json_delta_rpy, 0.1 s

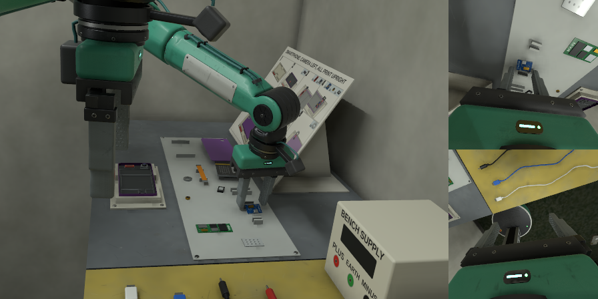R 437 -246 262, 0 0 -100, 0 -100 0, 110. L 665 166 22, -6 21 -98, -96 -27 0, 39. Base. Camera 496 -703 451, 11 93 -35, 99 -8 10

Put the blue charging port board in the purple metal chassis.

{"left": {"grip": 0.26}}
